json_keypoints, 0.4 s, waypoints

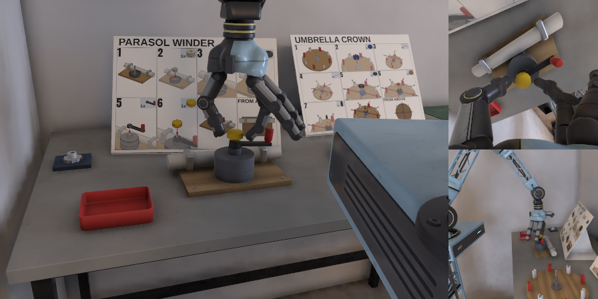R 517 328 896, 0 1 -100, -28 -96 0, 43, tips 0 -34 176, 30 124 157, 0 32 178, -30 124 157. Camera -230 354 1139, 93 -1 -36, 0 -100 2
{"arm": {"points": [516.7, 327.0, 1015.6, 525.2, 357.7, 895.8, 507.8, 297.5, 895.5], "thumb": [0.0, -34.3, 175.9], "index": [30.3, 124.2, 156.9], "middle": [0.0, 31.6, 178.2], "ring": [-30.3, 124.3, 157.0]}}

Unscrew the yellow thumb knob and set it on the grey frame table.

{"arm": {"points": [516.4, 327.8, 1015.4, 539.9, 339.6, 895.4, 493.5, 315.8, 895.3], "thumb": [0.0, -29.3, 175.9], "index": [30.3, 124.3, 156.9], "middle": [0.0, 26.6, 178.2], "ring": [-30.3, 124.5, 156.8]}}
